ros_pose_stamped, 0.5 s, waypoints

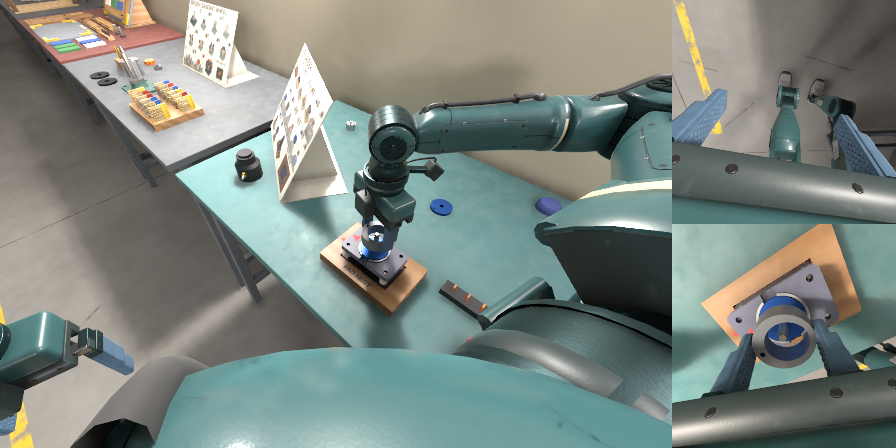R 354 -279 121, -1 -1 -100, -100 2 1, 57. L 318 200 154, -1 0 -100, 0 -100 0, 110. Base. Head -30 48. Camera 98 -40 528, 58 -33 -74, -50 -87 0
right_pose: {position: {x: 0.3539, y: -0.2787, z: 0.1214}, orientation: {x: 0.698, y: -0.716, z: 0.002, w: 0.009}}
right_gripper: {position: 0.0573}
left_pose: {position: {x: 0.3181, y: 0.2004, z: 0.1535}, orientation: {x: -1.000, y: -0.001, z: 0.004, w: 0.001}}
left_gripper: {position: 0.1100}
base: {forward: 0.0000, left: 0.0000, turn_left: 0.000}
head: {pan: -0.524, tilt: 0.838}

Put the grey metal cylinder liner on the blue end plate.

right_pose: {position: {x: 0.3530, y: -0.2783, z: 0.0984}, orientation: {x: 0.699, y: -0.715, z: 0.001, w: 0.009}}
right_gripper: {position: 0.0474}
left_pose: {position: {x: 0.3179, y: 0.2005, z: 0.1536}, orientation: {x: -1.000, y: -0.001, z: 0.004, w: 0.001}}
base: {forward: 0.0001, left: 0.0000, turn_left: 0.000}
